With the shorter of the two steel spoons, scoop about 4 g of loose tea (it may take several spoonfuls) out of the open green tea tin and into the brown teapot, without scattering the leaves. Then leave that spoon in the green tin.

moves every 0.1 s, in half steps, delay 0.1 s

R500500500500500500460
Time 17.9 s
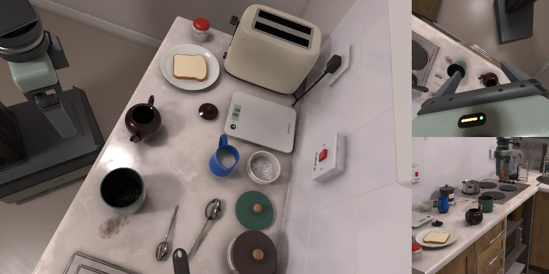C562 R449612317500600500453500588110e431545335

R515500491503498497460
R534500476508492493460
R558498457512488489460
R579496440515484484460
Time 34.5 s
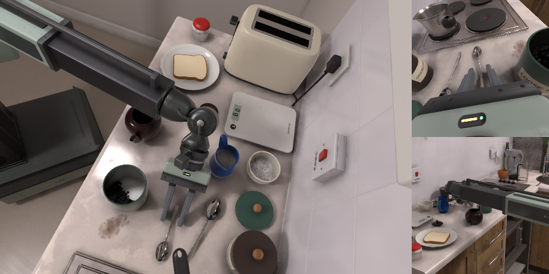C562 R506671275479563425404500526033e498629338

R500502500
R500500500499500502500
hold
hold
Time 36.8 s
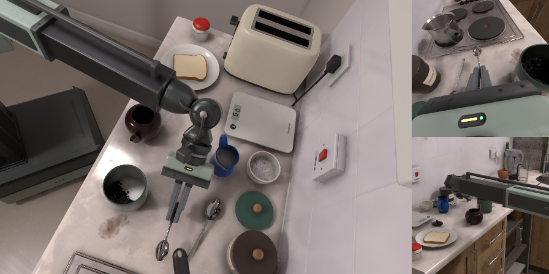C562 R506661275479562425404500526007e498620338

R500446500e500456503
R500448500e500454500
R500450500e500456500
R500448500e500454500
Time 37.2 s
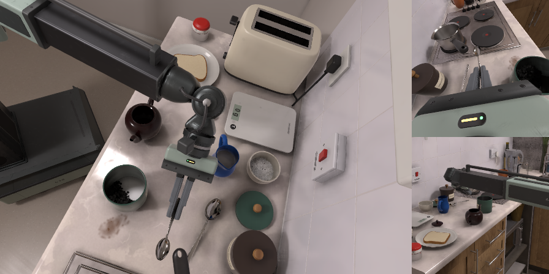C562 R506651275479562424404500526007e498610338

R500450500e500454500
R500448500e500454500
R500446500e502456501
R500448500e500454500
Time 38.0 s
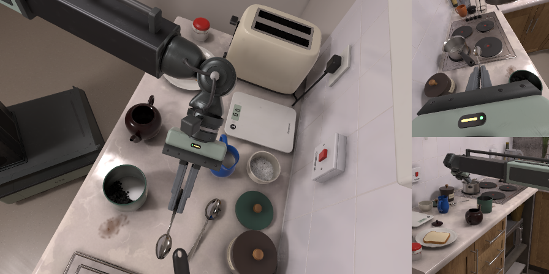C562 R506631275479562425404500526007e498590338

R500482500e500480497
hold
R500500500
hold
hold
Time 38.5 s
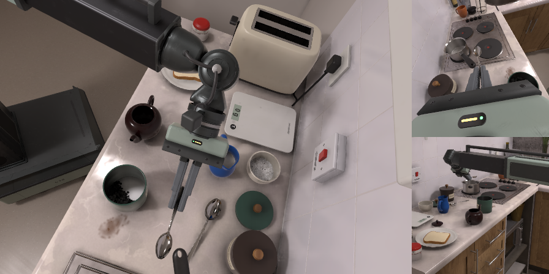C562 R506627275480563425404500526007e498585338

R500520503510504498500
R499540507522508495500
R498560509534512489500
R497568510543516486500
R495568509546518481500
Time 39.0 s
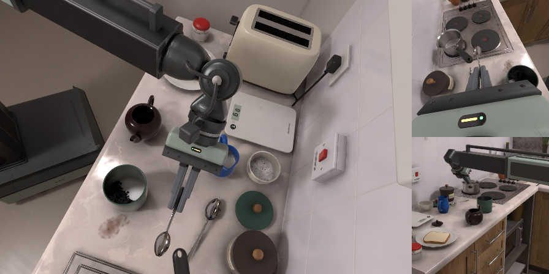C562 R506633276479571433405500530007e498585332

R493562505548518479500
R490552502546516478500
R487542500546516478500
R484532497544516477500
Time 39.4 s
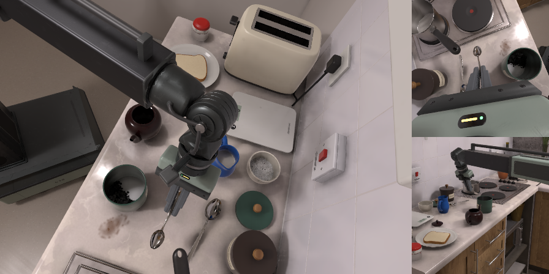C562 R504647278484593467410500543007e495585315

R481520495543516476500
R478510492541518474500
R476498491541518474500
R473490491541516471500
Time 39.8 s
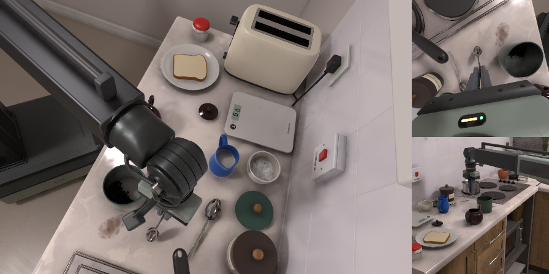C562 R501652277497600495415500552007e483585295

R469478490540516470500
R466468491539514467500
R465458490539510467500
R464448487539504467500
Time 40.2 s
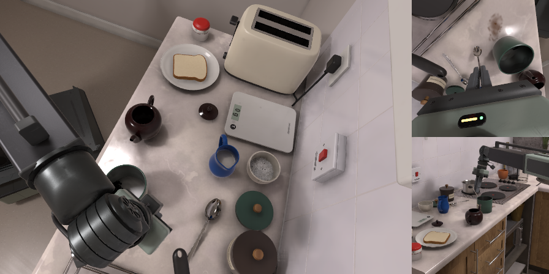C562 R494648275522594526423500564007e464585277

R464436484540502466500
R461426494540502466500
R457420512538504466500
R454432550530506473500
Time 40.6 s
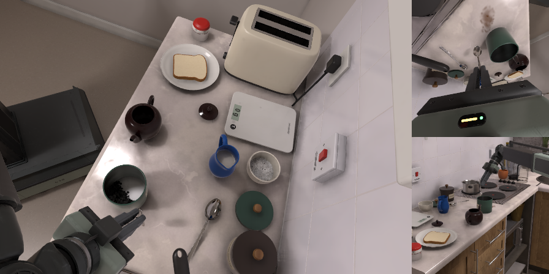C562 R487635272543575549425500566007e445585261

R453450583521508481500
R464474589510508490500
R473490571504506498500
R487500538
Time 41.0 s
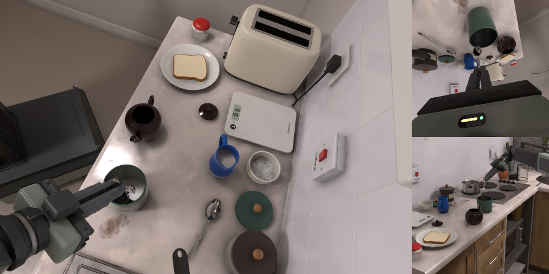C562 R478625286557560557429501570007e428585270

R497500513
R500500500
hold
R502504501499500502500
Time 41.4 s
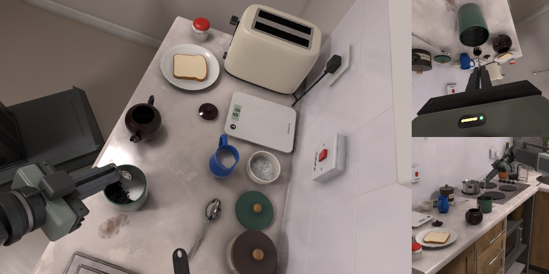C562 R476625291557559557430500571007e426585275

R511532512487500513500
R522560523476500524500
R532578531467500535500
R532582531463500539500
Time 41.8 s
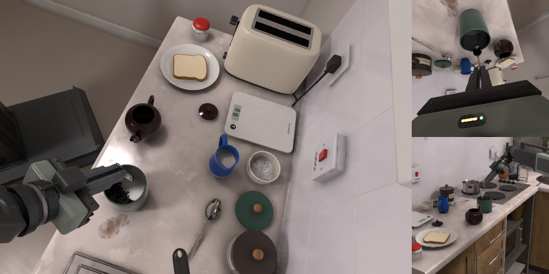C562 R478631294552568552429500571007e431585281

R527574524461500538500
R519558518464500535500
R508544509466500532500
R500532500472500529500
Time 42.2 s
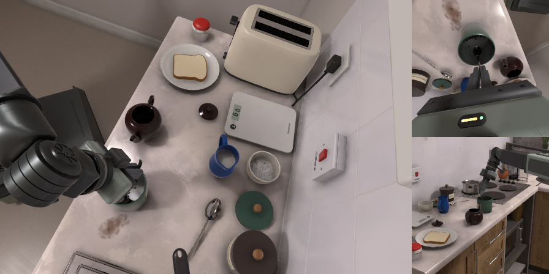C562 R484646299530590530429500571007e448585298

R492522494477500522500
R490514490482500519500
R490510490483500517500
R492508491483500517500
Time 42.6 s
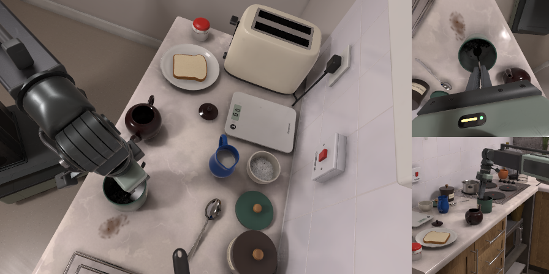C562 R483651298513598513429500571007e456585307

R494506495483500517500
R498504499482500519500
R503500503481500518500
R507496508479500519500
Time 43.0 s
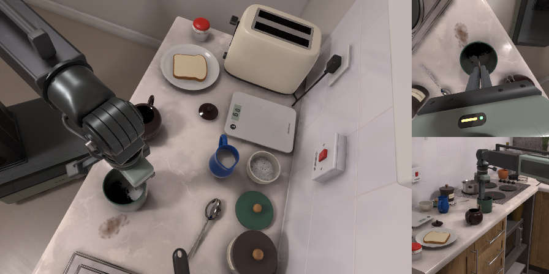C562 R482652297501600501429500571007e463585313

R510492510480500522500
R511488512477500525500
R513482513474500525500
R513476513474500525500
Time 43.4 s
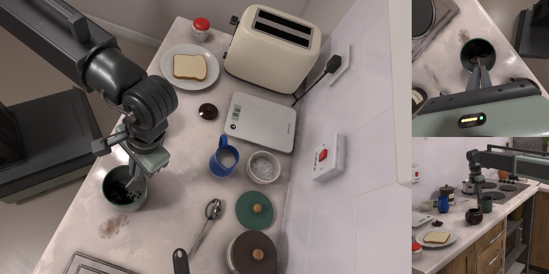C562 R483651299485598486429500571007e474585324

R513468513473500527500
R516464513473500527500
R517458517473500527500
R519454521474500525500
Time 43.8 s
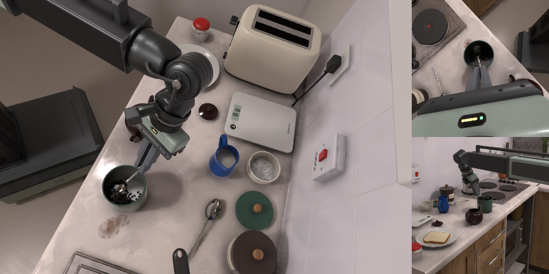C562 R486644301467589467429500571007e487585336

R516468531483500517500
R512486543
R511498560
R514500575
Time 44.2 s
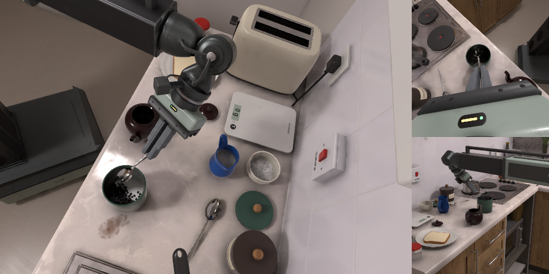C562 R490638308457579457429500571007e496585348

R515500584
R515500584
R516500582
R516502582
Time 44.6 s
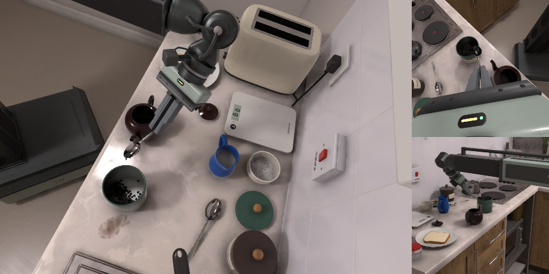C562 R493638325457579456429501571007e498585363

R517502583
R516500582
R516500582
R514500581
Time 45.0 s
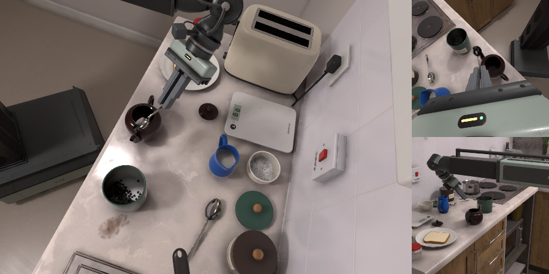C562 R496638342457579457429500571007e500585378

R513500570
R511500550
R505500525
R501500508
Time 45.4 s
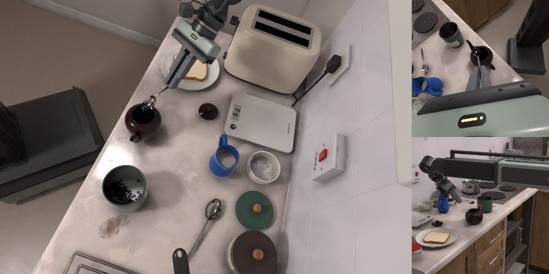C562 R499638357457579457429500571007e503585391

hold
hold
hold
hold
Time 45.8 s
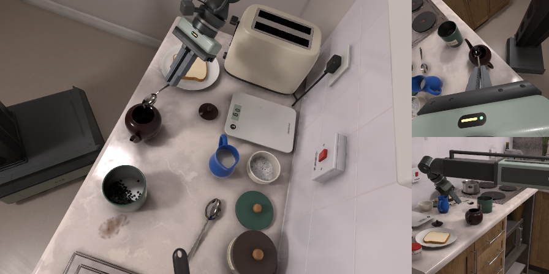C562 R499638358457579457429500571007e503585391

R492522491512500489500
R482544481526502477500
R474550471536502475500
R474542469540502479500
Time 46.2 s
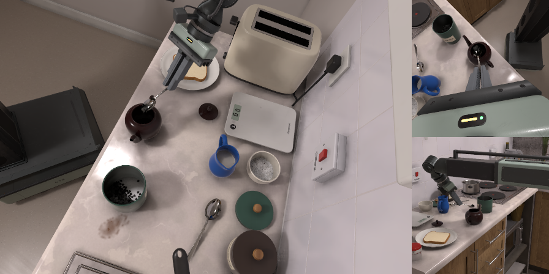C562 R498641357461584462429500571007e497585385

R475532467544502484500
R476522466544504487500
R481512466540506486500
R484506472535506485500
